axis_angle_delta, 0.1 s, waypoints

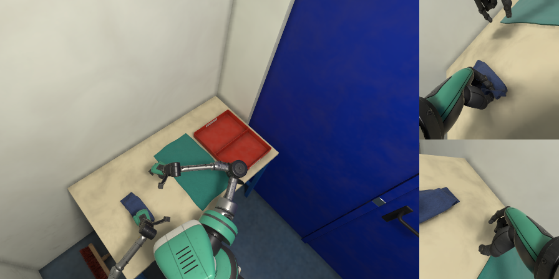R 526 -280 105, 3 0 -100, 100 4 3, 39, tips 14 9 124, 15 84 125, 7 43 74, -10 40 66, -21 39 59. L 447 -72 38, 2 -2 -100, -87 50 -3, 0, tips 14 -41 123, 23 -55 125, 7 -45 62, -10 -43 56, -22 -42 51. Base. Camera 72 154 1481, 21 -50 -84, -85 -52 9

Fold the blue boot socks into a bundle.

right position: 0.0 -0.1 0.1; gripper: 3.9; thumb: 0.0 0.0 0.0; index: 0.0 0.0 0.0; middle: 0.0 0.0 0.0; ring: 0.0 0.0 0.0; little: 0.1 0.0 -0.1
left position: -0.4 0.1 -0.2; rotation: 0.18 0.02 -0.98 1.0; thumb: 0.1 0.5 0.0; index: -0.6 -0.2 -0.1; middle: 0.0 0.1 0.6; ring: 0.0 0.3 0.6; little: 0.1 0.2 0.5
base: 0.0 0.0 0.0
